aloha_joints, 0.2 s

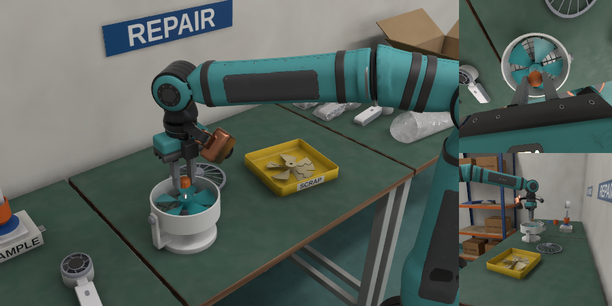R joints -39 -6 106 0 80 -142, 477 331 957, 0 0 -100, 2 -100 0, 27. Camera -307 732 1559, 71 -47 -52, -56 -83 0
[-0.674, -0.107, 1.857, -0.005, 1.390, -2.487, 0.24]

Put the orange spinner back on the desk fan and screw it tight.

[-0.673, -0.105, 1.876, -0.003, 1.365, -2.488, 0.00]
